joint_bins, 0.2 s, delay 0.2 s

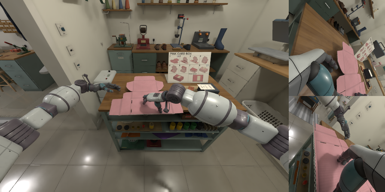R joints 84 45 -65 112 52 -53 3, 730 -59 843, 25 -1 -97, 54 83 14, 119, tips 21 -12 152, 30 127 154, 6 128 155. L joints 86 41 -55 54 136 -68 15, 872 240 894, -36 -92 -12, -88 30 38, 86, tips 21 -5 153, 30 -111 155, 6 -112 154. Torso joints 402. Base. Head 0 40. Camera 231 0 1363, 77 0 -64, 0 -100 0

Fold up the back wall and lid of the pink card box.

126 129 129 131 119 130 130 238 128 124 127 128 131 127 128 130 128 128 128 128 128 128 128 128 184 128 128 128 128 128 128 128 128 128 128 128 128 128 128 128
